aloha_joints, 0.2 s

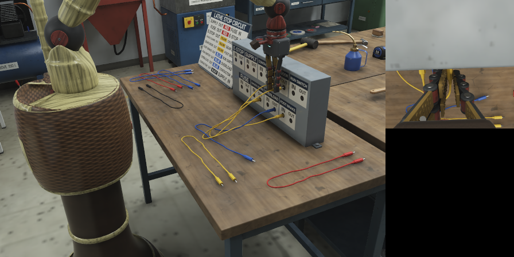R joints 22 37 20 70 0 52 -21, 688 -262 188, 1 0 -100, -1 -100 0, 10. Torso joints 353. Base. Camera -33 -1325 716, 31 82 -47, 92 -38 -7
[0.381, 0.648, 0.351, 1.227, 0.001, 0.902, -0.372, 0.08, 0.353, 0.000, 0.000, 0.000]

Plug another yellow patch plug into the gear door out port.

[0.378, 0.663, 0.344, 1.209, 0.001, 0.912, -0.370, 0.00, 0.353, 0.000, 0.000, 0.000]
